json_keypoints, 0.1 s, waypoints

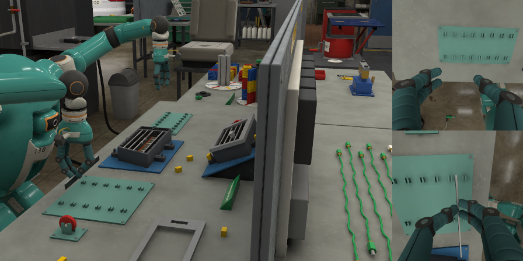R 431 -336 73, -6 1 -100, -100 0 6, 0, tips 0 -6 145, 12 8 146, -12 8 146. L 435 400 143, 0 0 -100, -3 -100 0, 60, tips 0 39 145, 12 -38 147, -12 -38 147. Base. Camera 972 -1312 554, -21 92 -32, 97 22 0
{"right": {"points": [437.6, -337.1, 192.5, 440.9, -335.8, 72.2, 421.0, -335.9, 73.3], "thumb": [0.0, -6.0, 144.8], "index": [11.5, 7.6, 146.3], "middle": [-11.5, 7.9, 146.1]}, "left": {"points": [434.4, 399.5, 263.3, 433.3, 359.7, 143.2, 435.7, 439.4, 143.3], "thumb": [0.0, 39.1, 145.5], "index": [11.5, -37.7, 146.5], "middle": [-11.5, -37.9, 146.8]}, "base": [0.0, 0.0, 0.000]}

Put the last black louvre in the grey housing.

{"right": {"points": [464.5, -243.0, 211.9, 468.8, -242.5, 91.5, 448.6, -242.5, 92.5], "thumb": [0.0, 17.1, 130.4], "index": [11.5, -11.3, 136.1], "middle": [-11.5, -11.3, 135.9]}, "left": {"points": [435.5, 397.6, 263.1, 433.9, 359.4, 142.5, 436.4, 439.4, 143.7], "thumb": [0.0, 39.0, 145.6], "index": [11.5, -37.7, 146.7], "middle": [-11.5, -38.2, 146.8]}, "base": [0.4, 0.1, 0.000]}
